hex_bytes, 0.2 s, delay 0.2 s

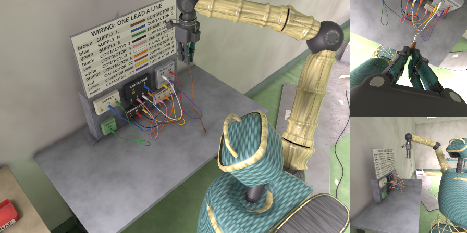R 40 701 1006, -2 100 2, 65 0 76, 10. Base. Camera 1193, 0 72 70, 100 0 0

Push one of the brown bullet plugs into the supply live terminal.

8A260E9DA8007FF837FFF800800800
